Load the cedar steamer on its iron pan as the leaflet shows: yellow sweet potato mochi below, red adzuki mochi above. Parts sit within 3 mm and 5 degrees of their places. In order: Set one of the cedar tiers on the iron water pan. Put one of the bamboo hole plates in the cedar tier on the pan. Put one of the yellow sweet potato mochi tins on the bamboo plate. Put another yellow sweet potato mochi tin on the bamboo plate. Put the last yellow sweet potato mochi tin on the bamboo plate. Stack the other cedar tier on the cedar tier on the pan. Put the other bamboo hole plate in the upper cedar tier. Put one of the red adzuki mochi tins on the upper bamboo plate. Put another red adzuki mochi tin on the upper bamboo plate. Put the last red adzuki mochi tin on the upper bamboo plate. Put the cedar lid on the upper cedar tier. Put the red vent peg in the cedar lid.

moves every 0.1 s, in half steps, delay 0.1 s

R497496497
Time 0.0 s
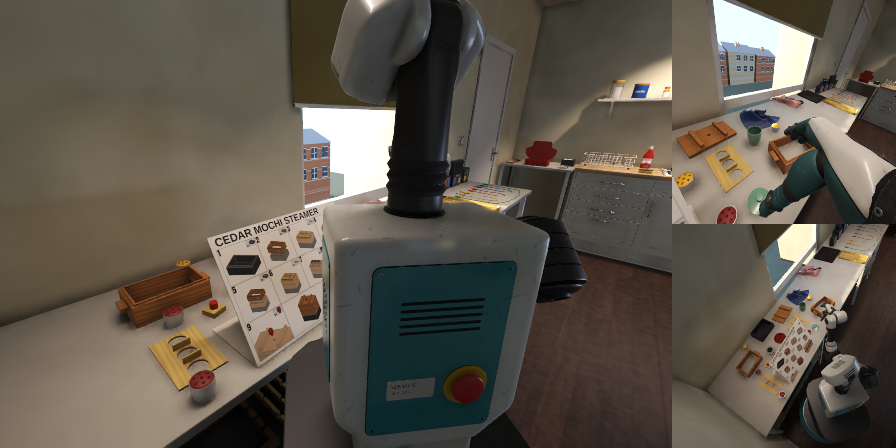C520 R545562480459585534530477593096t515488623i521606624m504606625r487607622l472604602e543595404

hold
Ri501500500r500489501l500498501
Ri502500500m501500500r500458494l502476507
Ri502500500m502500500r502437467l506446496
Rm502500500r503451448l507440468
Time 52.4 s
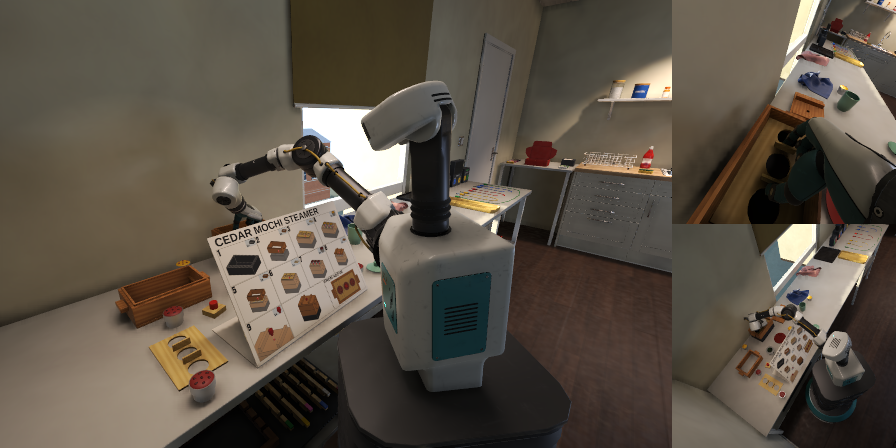C520 R418602516476594523569500572043t515506625i515583626m506545563r490543556l478542551e484527471

Rt500496500m500498507r500499505l500499504
Ri500501500m500500506r500499504l501499503
Rm500500505r500501505
Rl500500503
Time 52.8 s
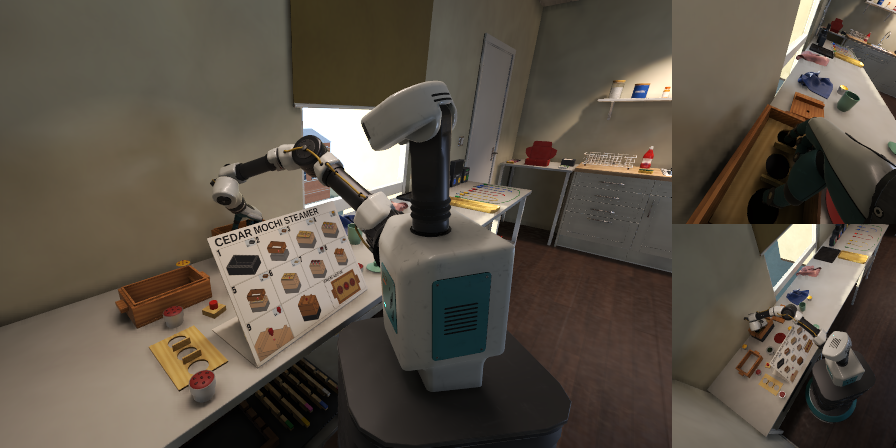C520 R418602516476594523569500572053t515500625i515593626m506543571r490541561l478540555e484527471

Rr500501503l500500503
Rr500500502
R503482497500498500500l501500502
R503460497500492500500r500499501
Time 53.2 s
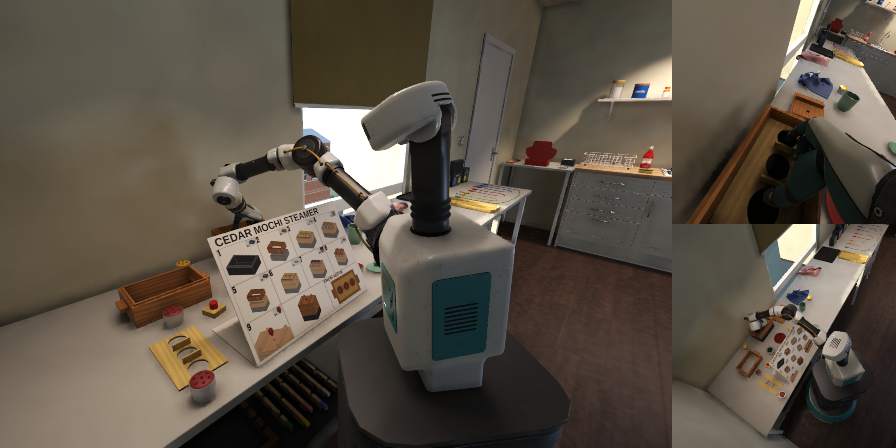C520 R418602516476594523569500572053t515500625i515593626m506543574r490541565l478539558e484527471

R503430497500484500500
R501404496501474501500r500499501
R494394491501468501500
R486396483500462500500
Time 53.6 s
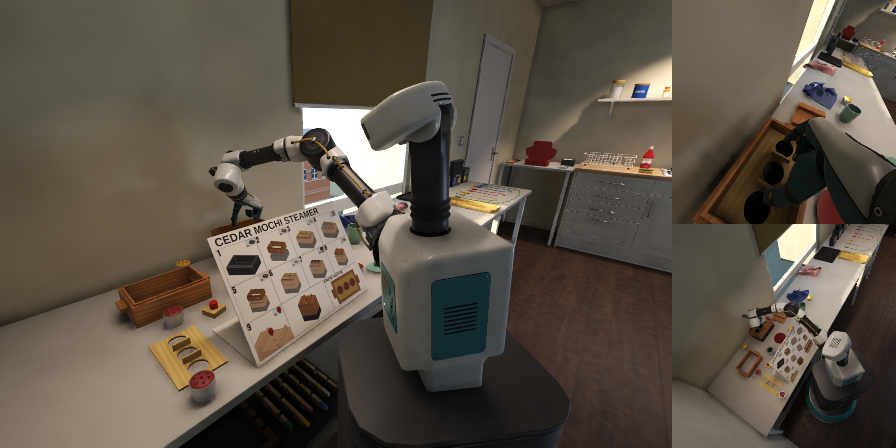C520 R417589516473594520560500580053t515500625i515593626m506543574r490540566l479539559e490523472

R473416473500460500500
R461442463500458500500
R451472453500458500500
R444494448501456501500
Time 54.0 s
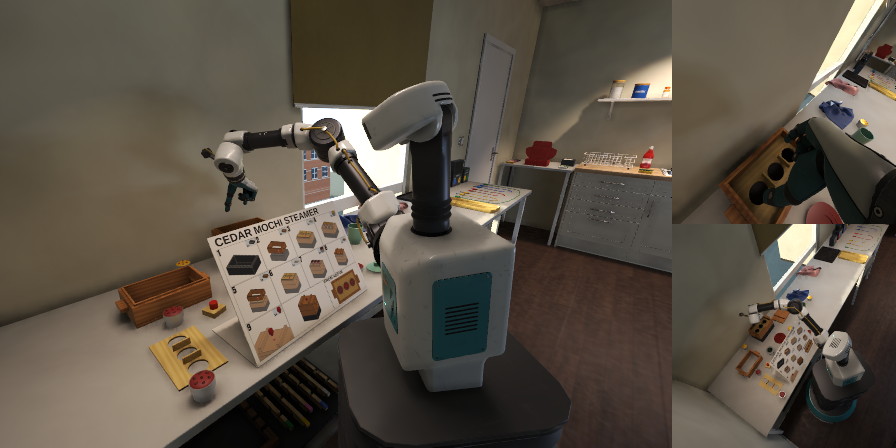C520 R411575510469594513537500593053t515500625i515593626m506543574r490540566l479539559e495516471

R443512450500458503500
R444522454500458503500
R445530458499458501500
R445534458500456500500
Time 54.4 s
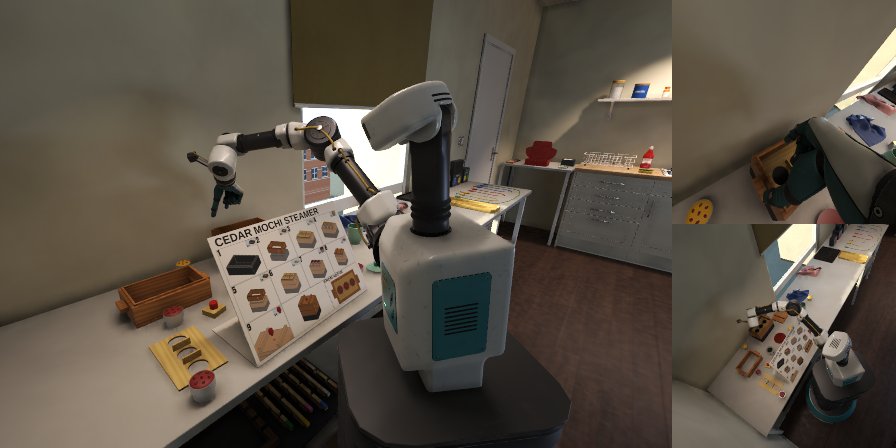C520 R400578501466594504511500599053t515500625i515593626m506543574r490540566l479539559e492515468

R444538460500456500500
R445542461501458501500
R447544465500458503500
R447546465499458501500
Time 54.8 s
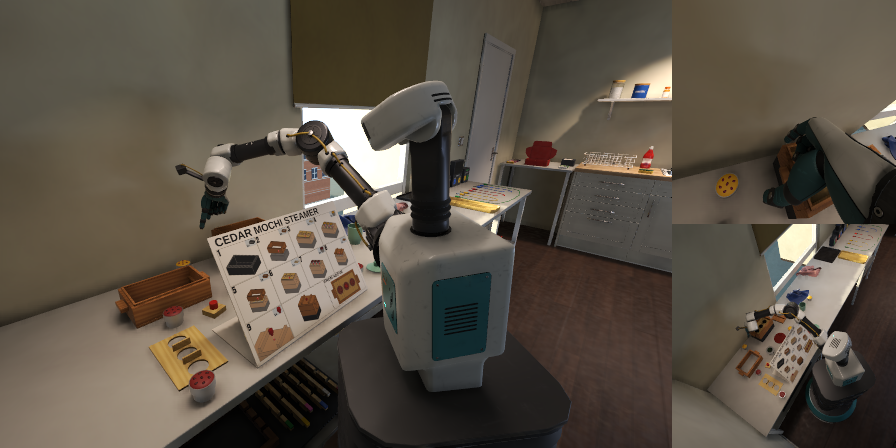C520 R389586494467594494483500598053t515500625i515593626m506543574r490540566l479539559e487517466

R448546467499458501500
R447548465499456501500
R448552467500458503500
R451562470500460503500
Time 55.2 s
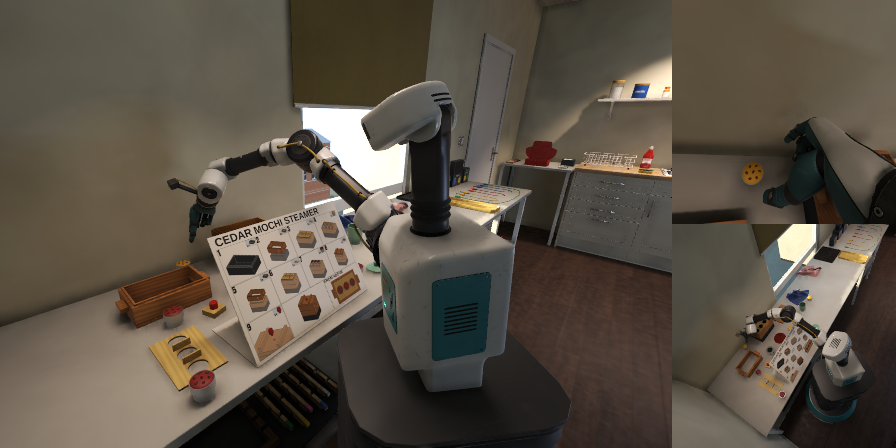C520 R379596487470594485456500590053t515500625i515593626m506543574r490540566l479539559e481523465

R462568475500470503500
R479566484499482501500
R493550493
hold
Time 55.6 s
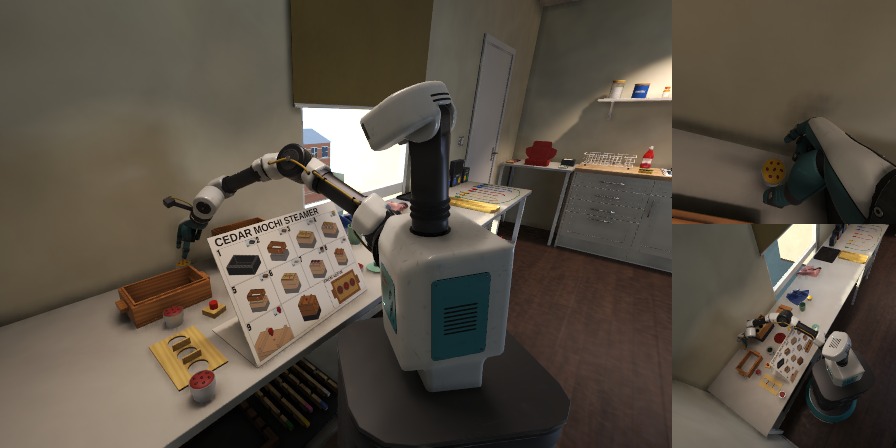C520 R372608483473594479441500581053t515500625i515593626m506543574r490540566l479539559e475532464

R504504499
hold
hold
R504504496t500504500i500497500
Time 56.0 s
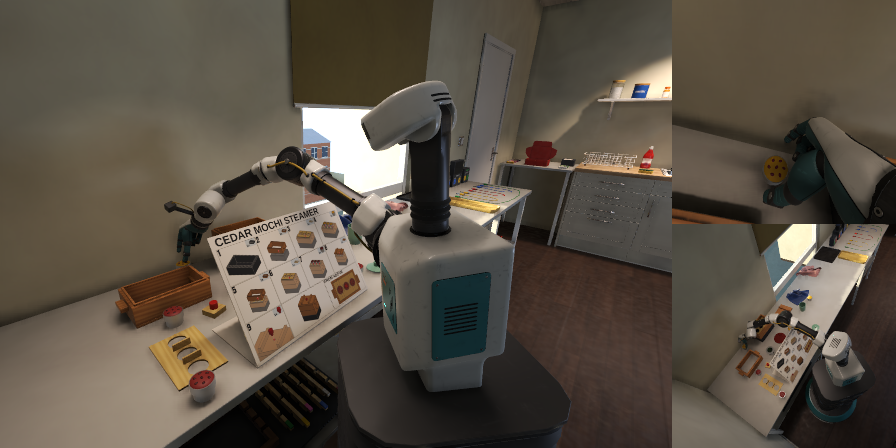C520 R372611483472594479441500581053t515500625i515593626m506543574r490540566l479539559e474534465

R504512496
R504520496503498500500t500504500
R504522496t500504500i500498500
R504526496i500498500
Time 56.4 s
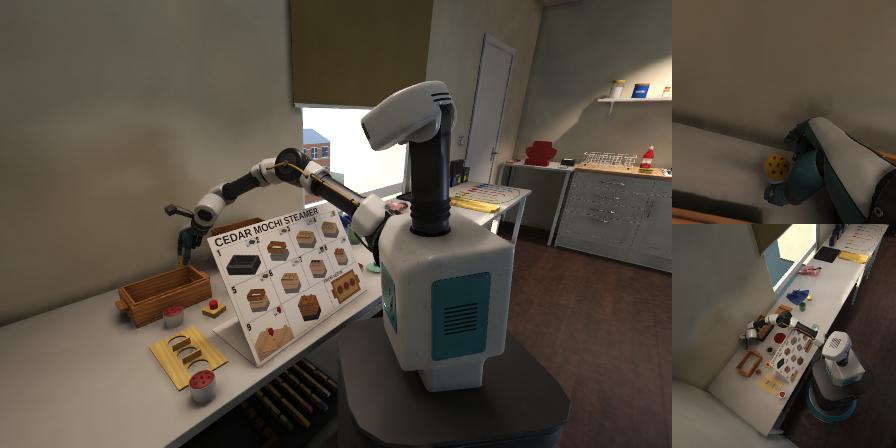C520 R372614483472594480440500580047t515504625i515590626m506543574r490540566l479539559e473535464

R504526496t500503500i500498500
R503522497t500503500i500498500
R503518497t500503500i500498500
R503508497t500503500i500498500
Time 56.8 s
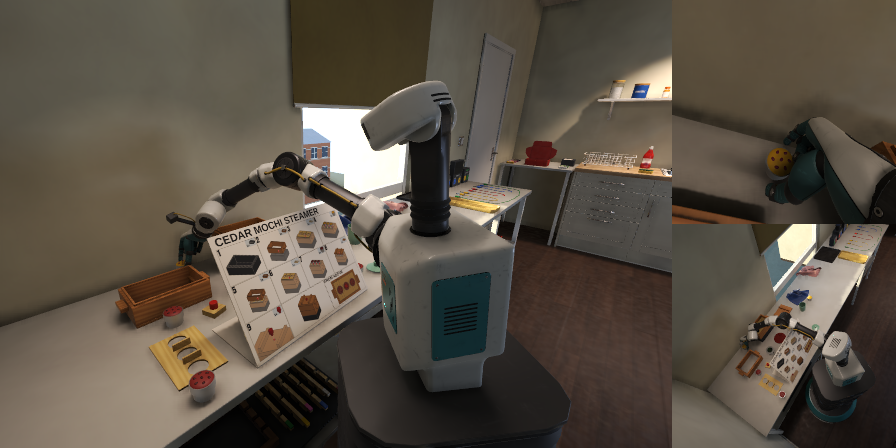C520 R372619483472594480440500580042t515508625i515587626m506543574r490540566l479539559e472537464

Rt500503500i500497500
Rt500503500
Rt500503500i500497500
Rt500503500i500497500
Rt500503500i500497500
Rt500503500i500497500
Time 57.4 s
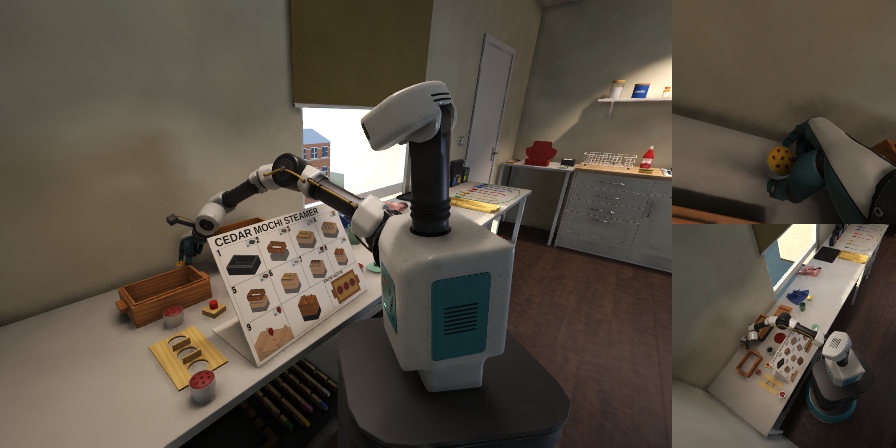C520 R372620483472594480440500580035t515513625i515582626m506543574r490540566l479539559e471538464

Rt500503500i500496500
Rt500503500i500495500
Rt500504500i500494500
R504496499t500504500i500494500
R504492499t501500500i500498500
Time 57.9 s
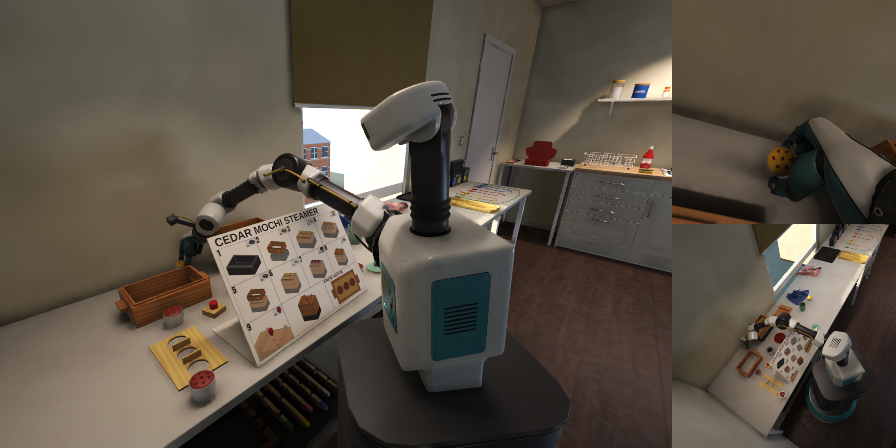C520 R372620483472594480440500580028t515517625i515577626m506543574r490540566l479539559e471538464

R506472497500502500500t501504499i501494499r500500499
R506444497500506500500t501509498i501490498m500500497r500500497l500500498
R506408497500508500500t500513497i501487497
R510386499500510500500m500500497r500500497l501500497
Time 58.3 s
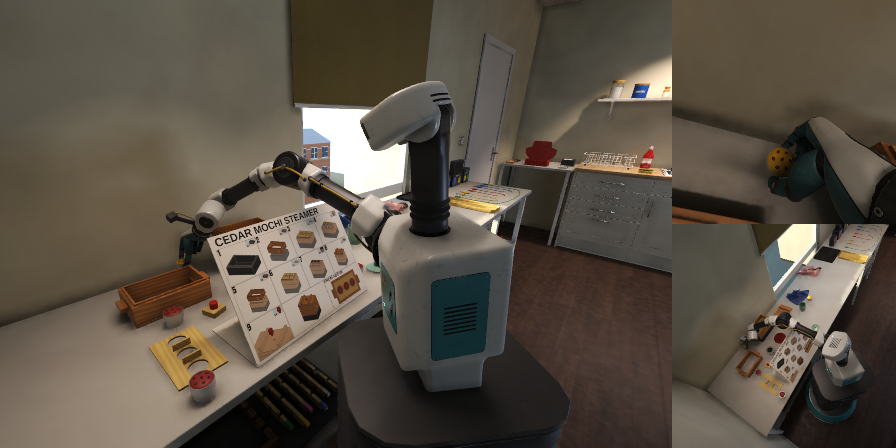C520 R372616483472594480441500581027t515517624i515574626m506543573r490540565l479539559e472536464

R521376507500514500500t501514498i501488498m500500497r500500497
R538380519500516500500m500500497r500500497l501501498
R562394535500520500500m500500497r500500497l500500498
R581418546500522500500
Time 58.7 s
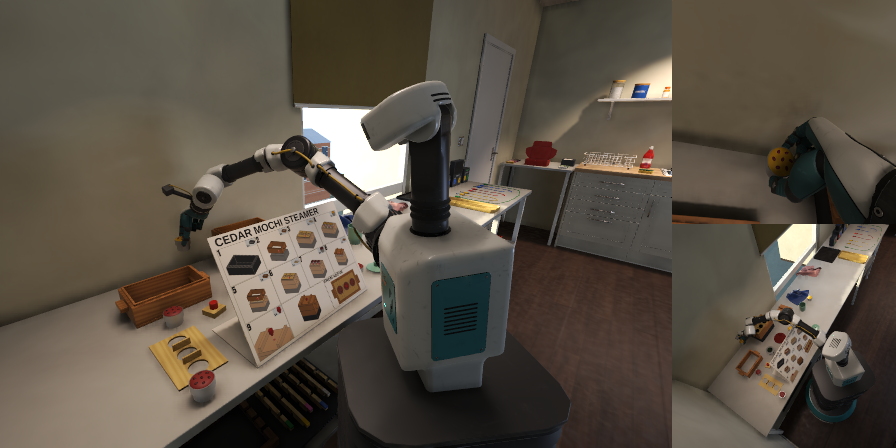C520 R375595484470594482448500586026t515518624i515574625m506543569r490540561l479540556e479525464

R597448559500522500500m500500497r500500497l500500498
R605472565500522500500
R609488566500522497500t501512498m500500497r500501498l500501498
R602498562500520497500
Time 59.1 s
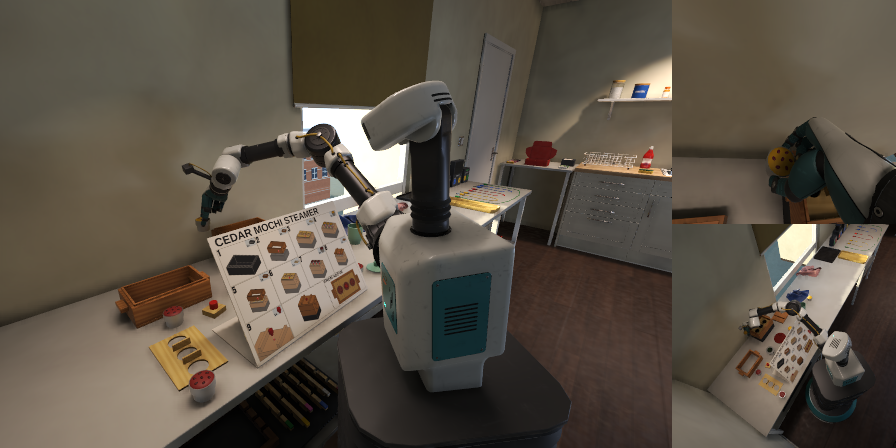C520 R391584495468594487461500592025t515519624i515575625m506544565r491540558l479540553e495520474

R581512549501516499500
R556524532501510499500m500501499r499501499l500501499
R530522513
hold
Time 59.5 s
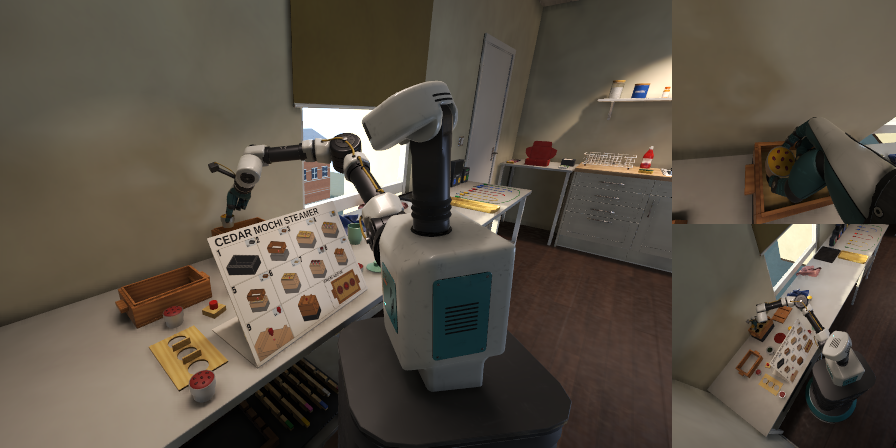C520 R407586505467594490471500596026t515519624i515575625m506544563r490541557l478541552e509527486

R504500499r500502499
hold
hold
R501510499500502497500
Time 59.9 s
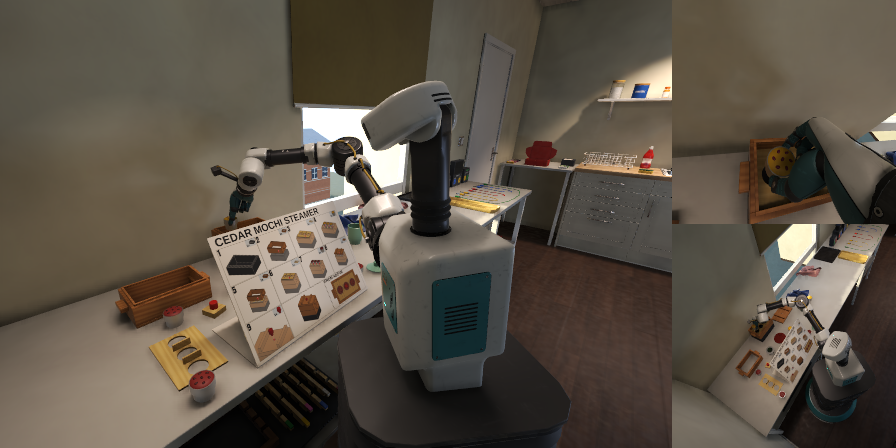C520 R408587506467594491471500596026t515519624i515575625m506544563r490543556l478542551e510529487

R499526499500502494500
R499534499
R501530499
R503520497
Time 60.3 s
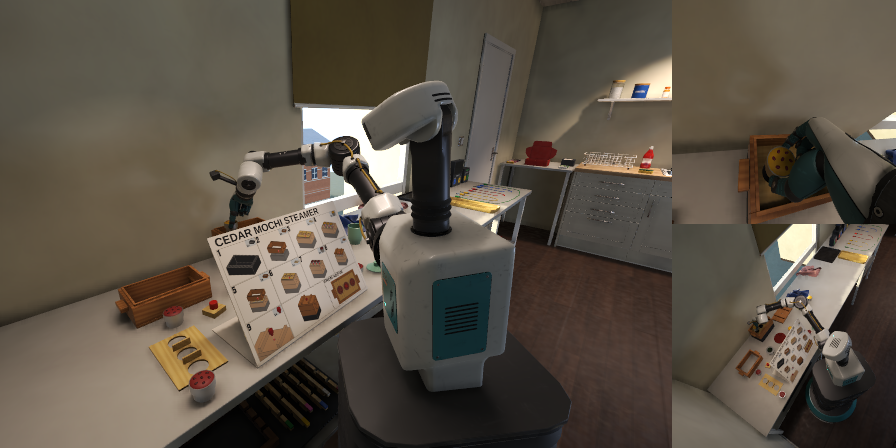C520 R408592506470595491472500596026t515519624i515575625m506544563r490543556l478542551e508529486

R504514499
R503510497
R503510497
R503510497
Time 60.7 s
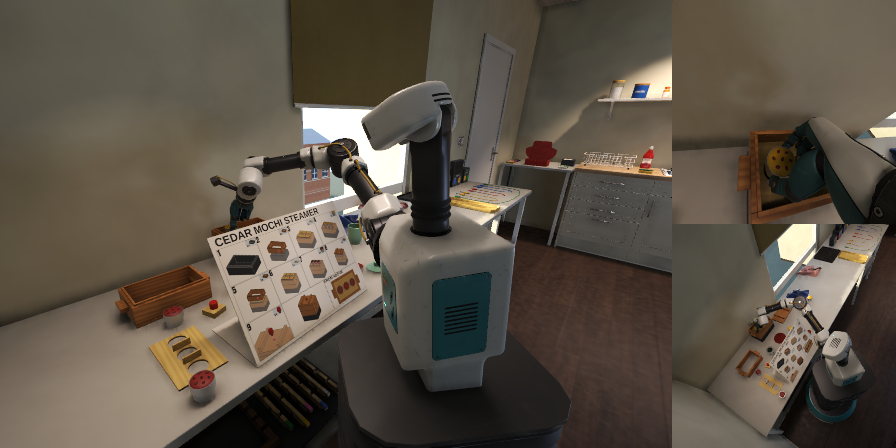C520 R408596506470595491472500596026t515519624i515575625m506544563r490543556l478542551e507530487

R501512499
R501514499
R503516497
R503514497
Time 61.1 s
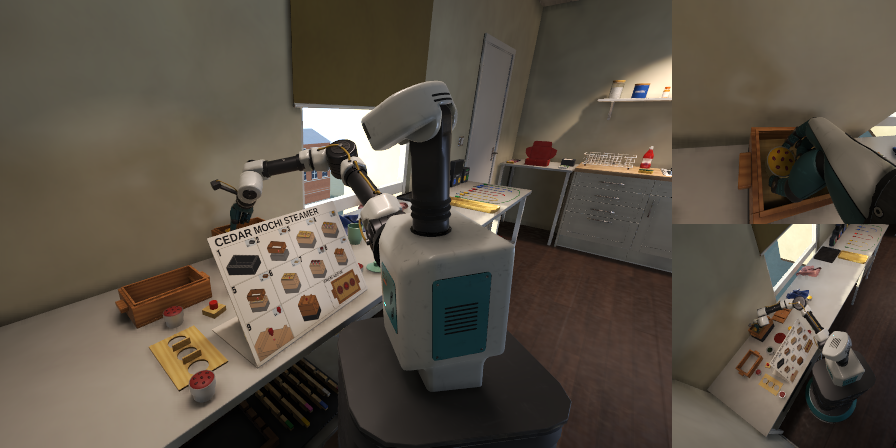C520 R407599506470595491472500596026t515519624i515575625m506544563r490543556l478542551e506531487

R503510497
R503504497
hold
hold
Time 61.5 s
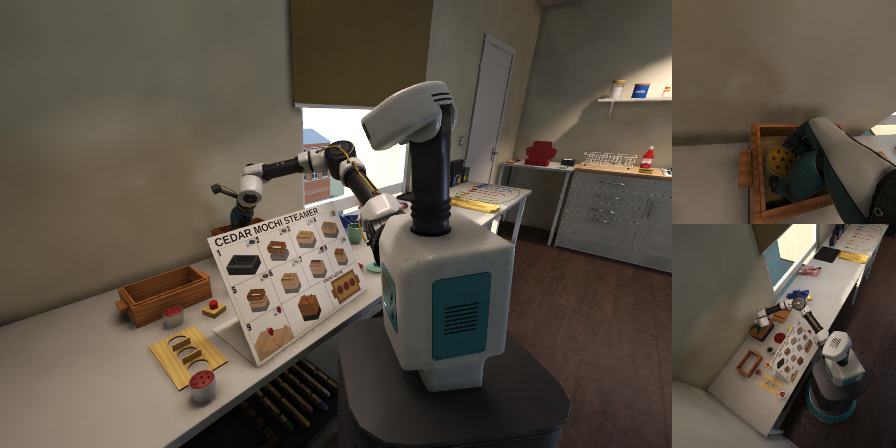C520 R407602506470595491472500596026t515519624i515575625m506544563r490543556l478542551e506532487

Rt500506499i500493499
Rt500499500i500499500
Rt500498500i500502500
Rt500496500i500505500
Rt500491500i500511500m500499503r500499502l500499501
Rt500481500i500520500m500500506r500497503l500499503
Rt501480499i501521498m500499507r500498506l500499503
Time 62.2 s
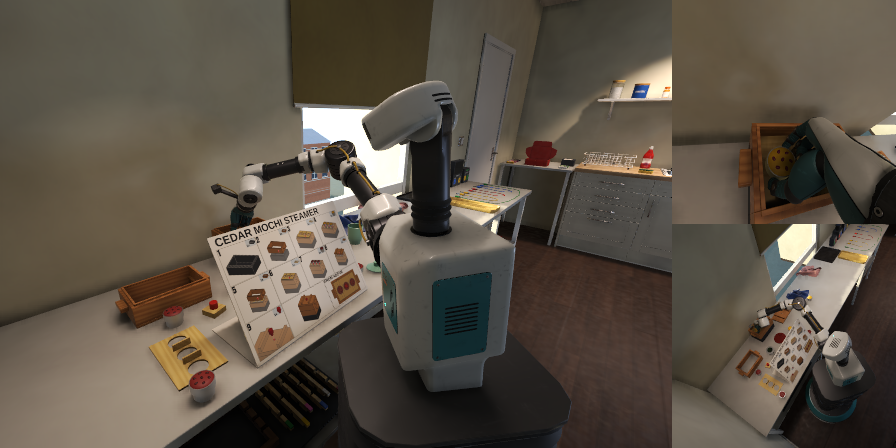C520 R408602506470595491472500596033t515513624i515579625m506544564r490543556l478541551e506532487

Rt501490500i501517498m500500506r500499504l501499506
Ri500502499m500500505
Ri499496501r500500502l501499504
Rt500503500i500492501m500500502r500500504
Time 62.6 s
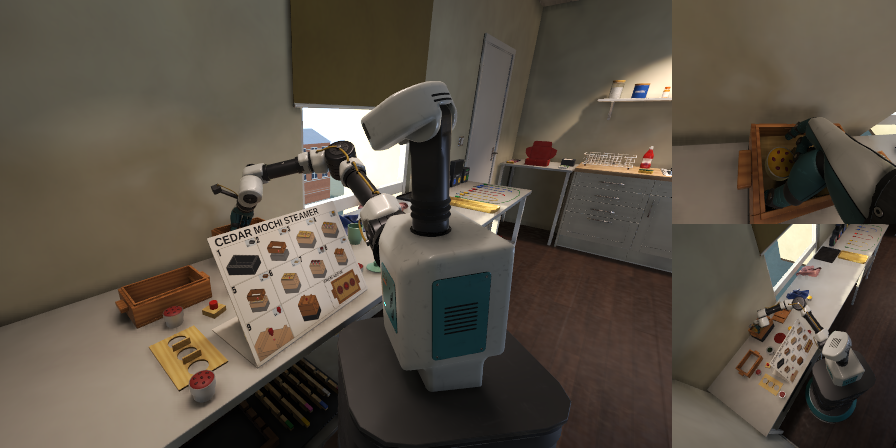C520 R408602506470595491472500596057t516499625i516599624m506544572r490540562l479540557e506532487

Rt500509501i500489502m500500499r500500502l500500499
Rt500514500i501486501m500500497r500501498l500500497
Rt500511500i500490500r500500497
R501486499t500504500i500497500m500500497r500500497l501501498
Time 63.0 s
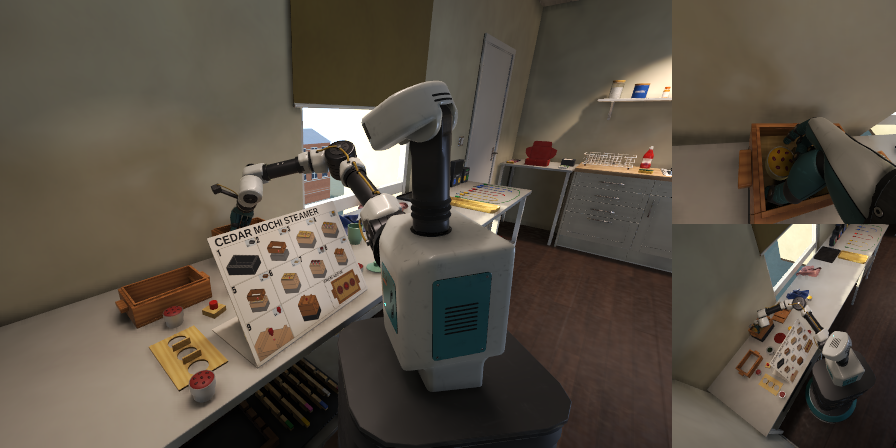C520 R408602506470595491472500596044t516506625i515587626m506544572r490541564l479539557e506532487

R501468499t500497500i500503500m500500497r500500497l501501498
R500442500500500497500t500495500i500505500m500500497l500501498
R499426501502500493500t499491499i499509499m500500505r500500505l500499504
R497434503503500492500l500499505
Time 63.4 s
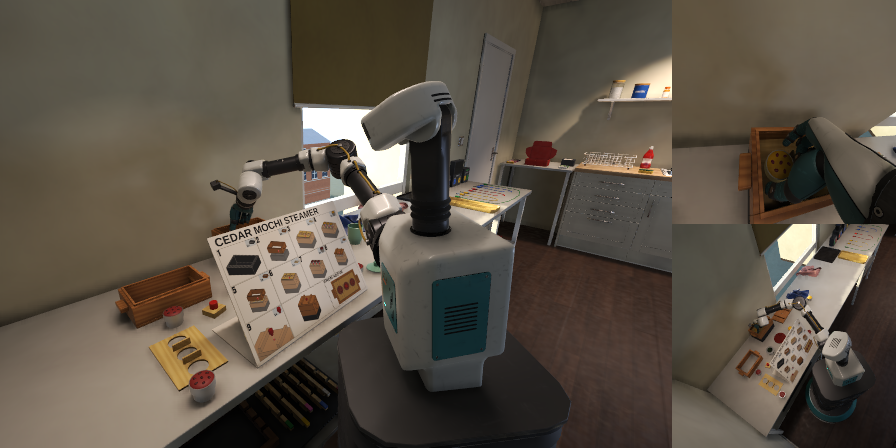C520 R407597506470595491472501596041t516508625i516585626m506544568r490541560l479540554e506530487

R497460500
Rt500498500
hold
hold
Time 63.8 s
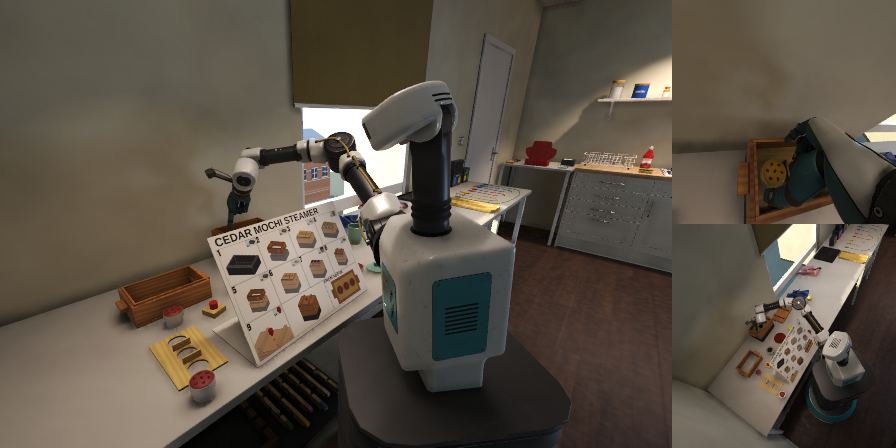C520 R407589507474596492472501596052t515501624i515593625m506544574r490541566l479539559e505526483

hold
hold
B499500497
B497499489
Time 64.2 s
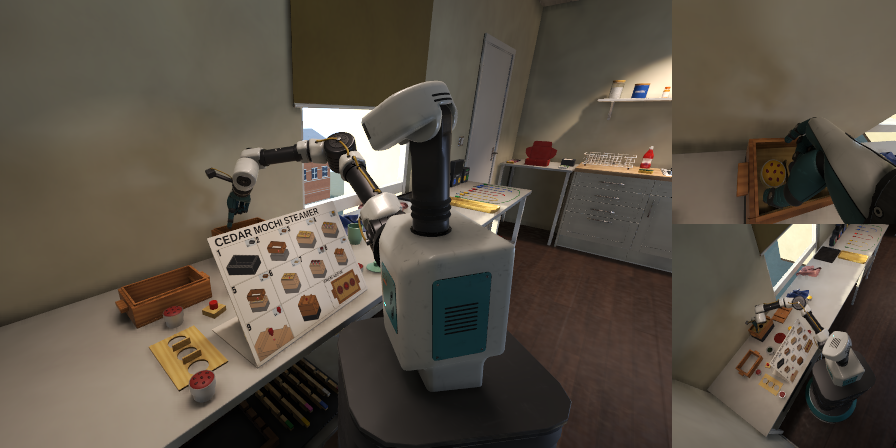C520 R407589507474596492472501596052t515501624i515593625m506544574r490541566l479539559e505526484

R504496499 B495497476
B492496462
B488495451
B485495441
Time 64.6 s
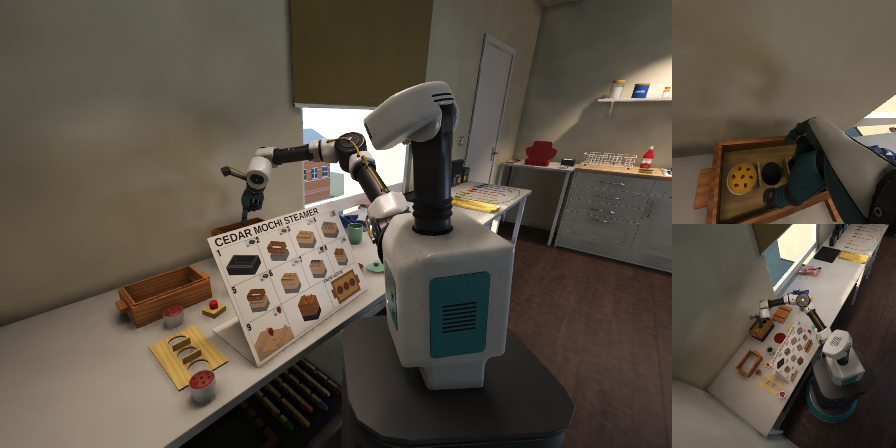C520 R420589519474596494480501598052t515501624i515593625m506544574r490541566l479539559e514526487

B484494432
B483493425
B482493422
B480493418
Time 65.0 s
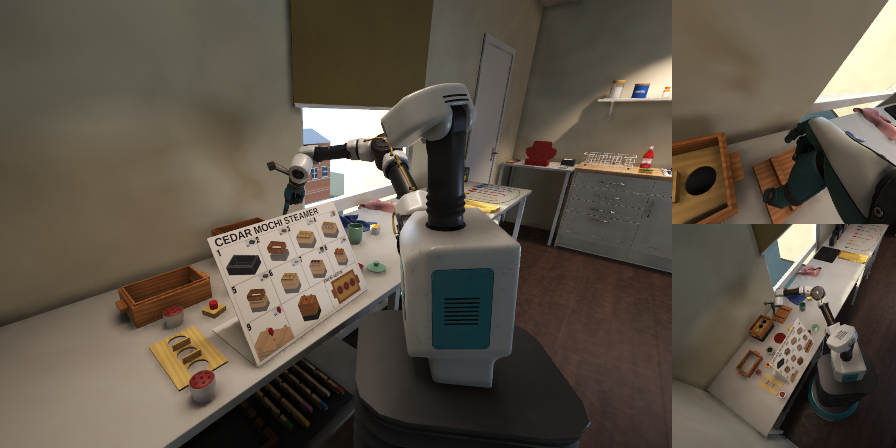C520 R458589544473596499499501600052t515501624i515593625m506544574r490541566l479539559e542526495

B480493420
B481492423
B483493427
B485494434
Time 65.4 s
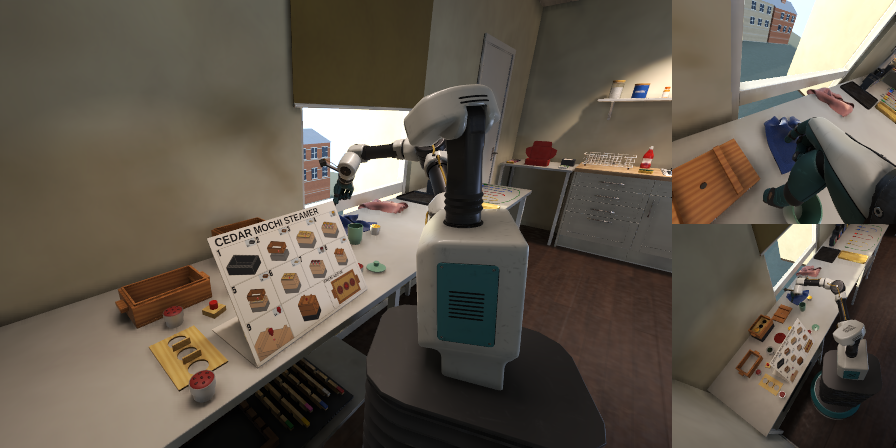C520 R507589564473596505522501598052t515501624i515593625m506544574r490541566l479539559e578526497

B487495442
B489495452
B492497465
B494498477
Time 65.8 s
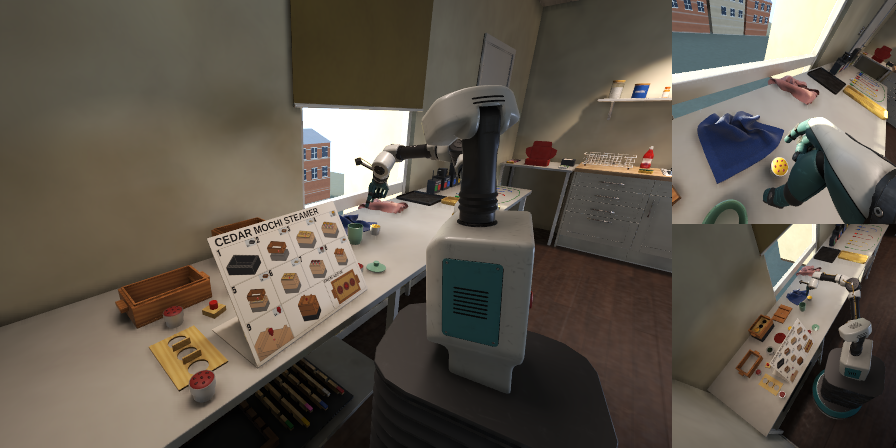C520 R542589571474596510537501593052t515501624i515593625m506544574r490541566l479539559e603526493

hold
hold
hold
hold
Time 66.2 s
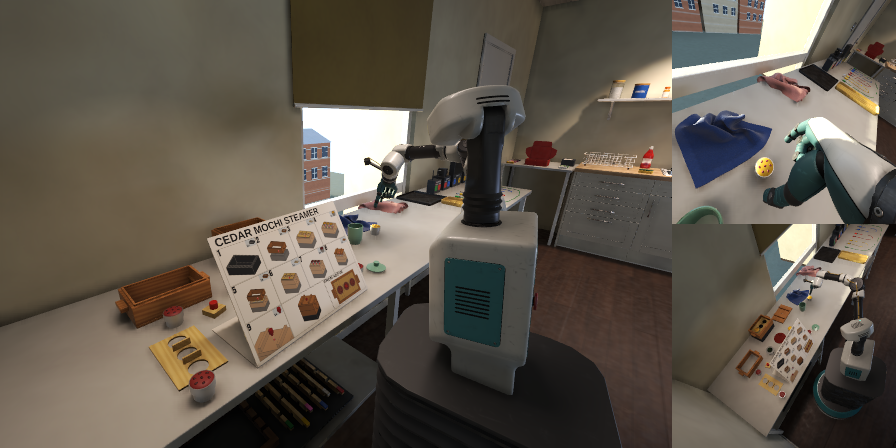C520 R549589571475596510539501592052t515501624i515593625m506544574r490541566l479539559e610526491

hold
hold
R502518504498500496500
R501542512497500492500
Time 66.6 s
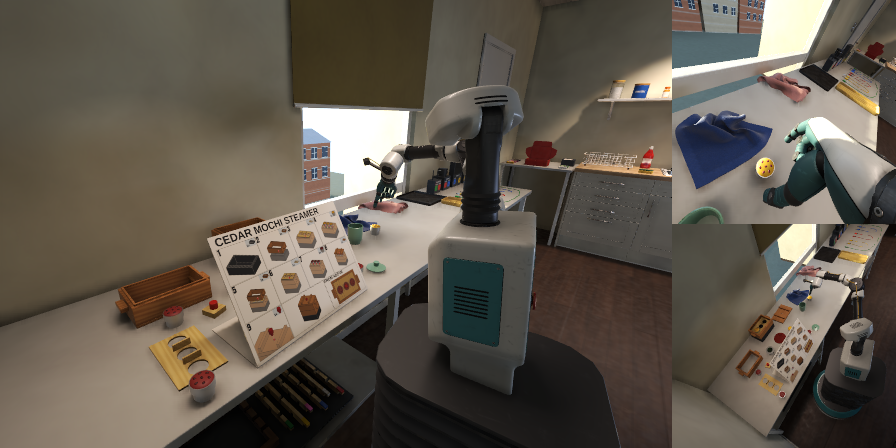C520 R548589572475596510539501592052t515501624i515593625m506544574r490541566l479539559e610526491

R500572522495500487500
R501582526496500485500
R500580520
R501566512499500494500
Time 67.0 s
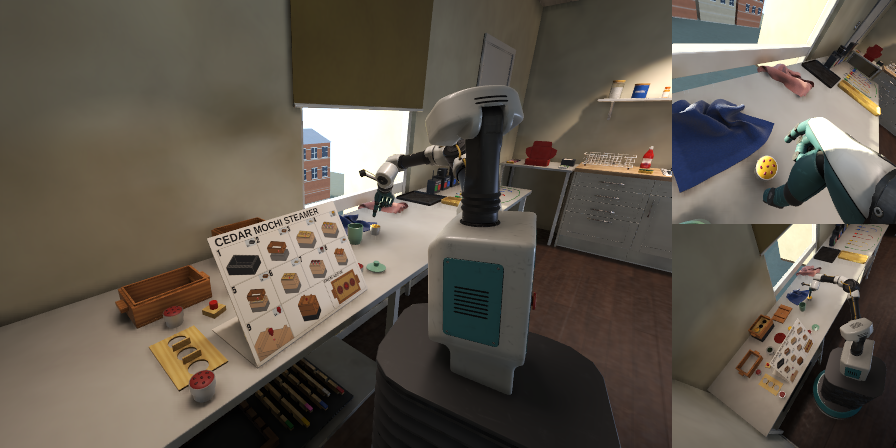C520 R549603576483598507539500592052t515501624i515593625m506544574r490541566l479539559e601528494

R502536504
R502512498
hold
hold
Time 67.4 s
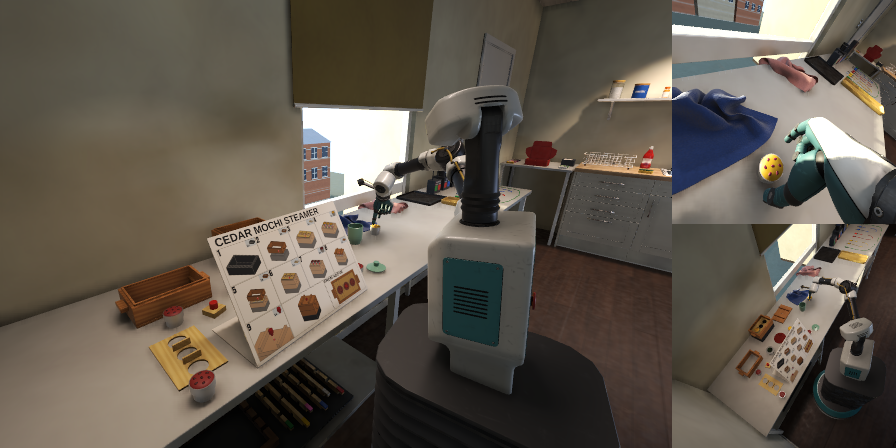C520 R549610578484599507539500592052t515501624i515593625m506544574r490541566l479539559e596531496

hold
R498512498500502500500t500505500i501494500
R496526498
R496538498t500505500i500494500
R498536498t500505500i500494500
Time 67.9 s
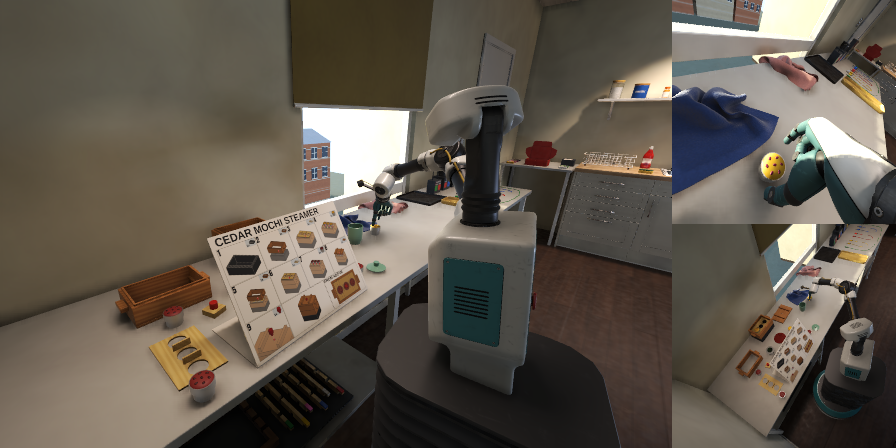C520 R548613578484599507540500592046t515504624i515588625m506544574r490541566l479539559e595532497

R502528496t500505500i500494500
R502518496t500504500i500494500
R502508496t500504500i500495500
R500502496t500504500i500495500
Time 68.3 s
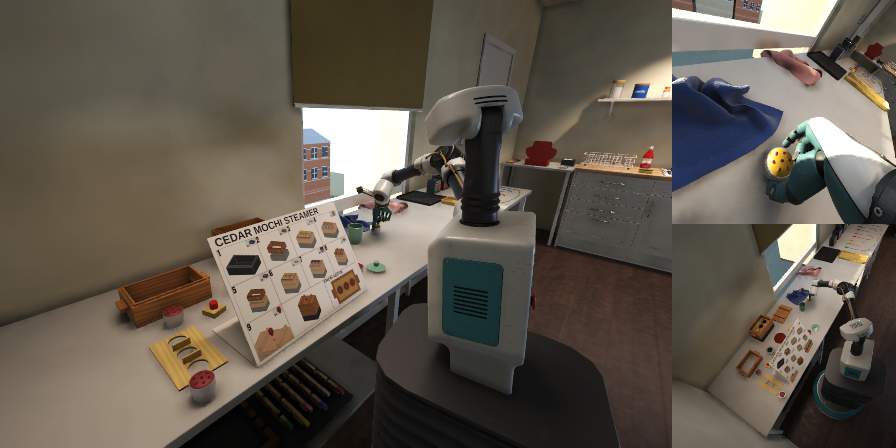C520 R548619578484599507540500592038t515510624i515581625m506544574r490541566l479539559e593534498

Rt500504500i500495500
Rt500504500i500495500
Rt500504500i500495500
Rt500504500i500495500
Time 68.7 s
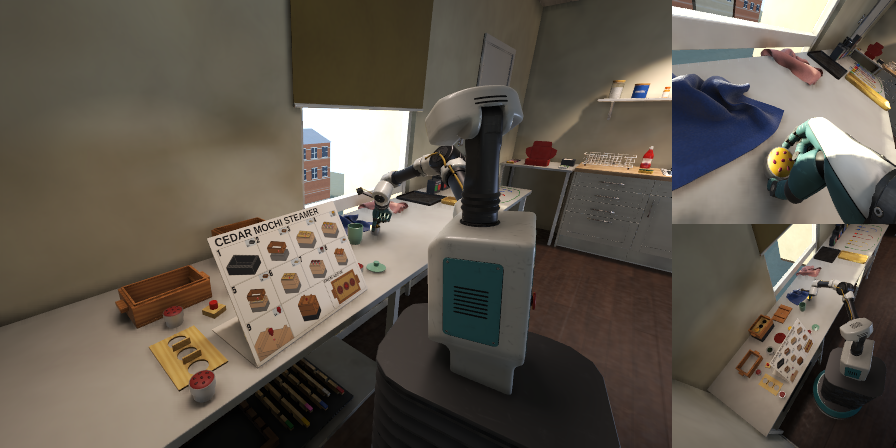C520 R548620578484599507540500592030t515514624i515575625m506544574r490541566l479539559e593534498

Rt500502500i500498500
Rt501507499i501494499m500500498r500500499l500500499
Rt501512498i501490498m500500497r500500497l500500497
Rt501512498i501489497m500500497l501500497
Rt501513498i501487497m500500497r500500497
R500492496m500500497r500500497l501501498
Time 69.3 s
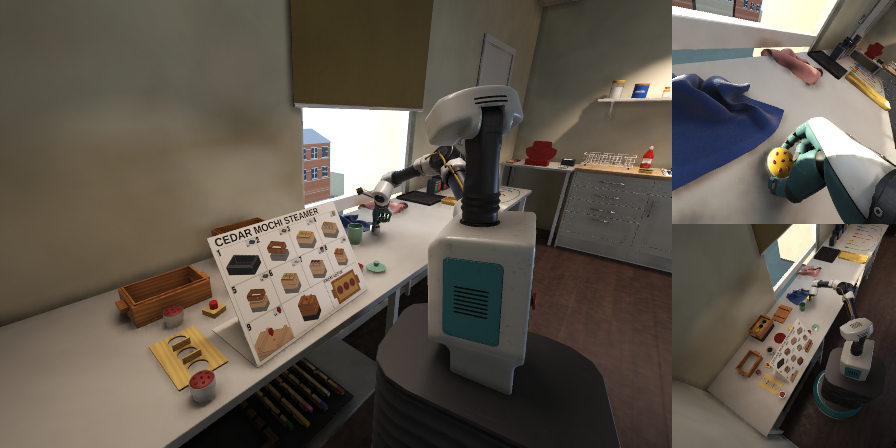C520 R548620578484599507540500592027t515517624i515573625m506544571r490541563l479539557e593534498

R500472496m500500497l500500498
R500446496m500500497r500500497l500500498
R502414500500496502500m500500497l500500498
R504394500500492500500m500500497r500501497l500501498
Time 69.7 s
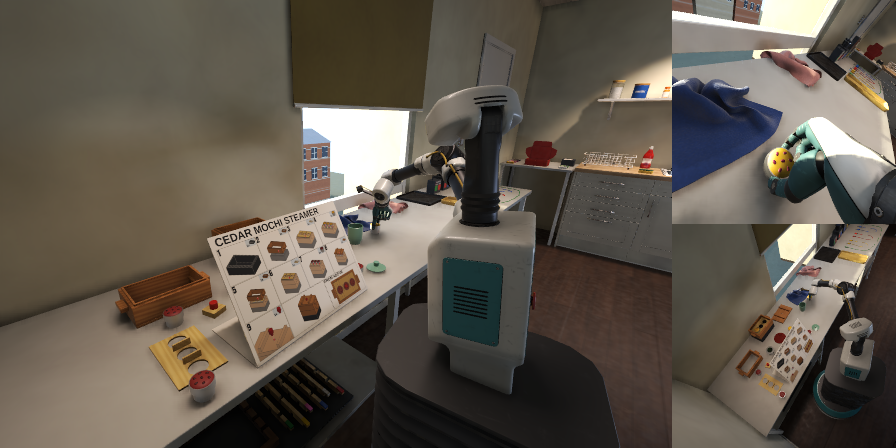C520 R548616578484599507540500592027t515517624i515573625m506544567r490540560l479540554e594533497

R506378503500488500500
R504374504500488500500m500501498l500501498
R504380504500488500500m500501498r499501498
R502394504500490500500
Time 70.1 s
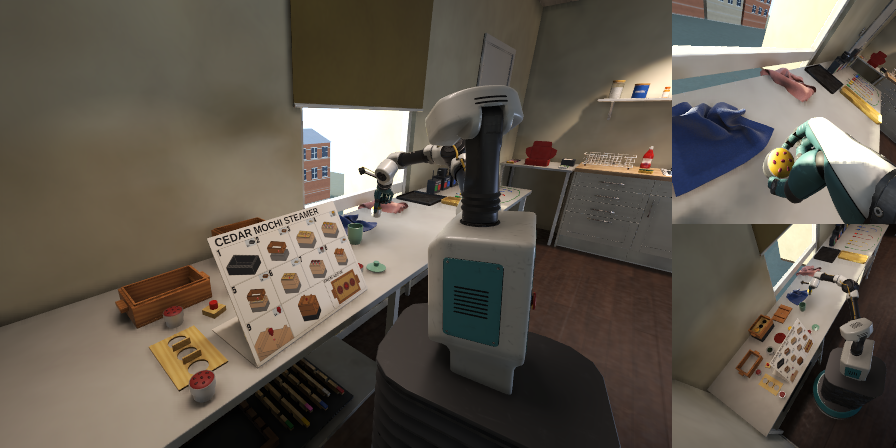C520 R549596579484598506534500594027t515517624i515573625m506544564r491541557l479541552e600527494

R502432500
hold
R500492496500498500500
hold
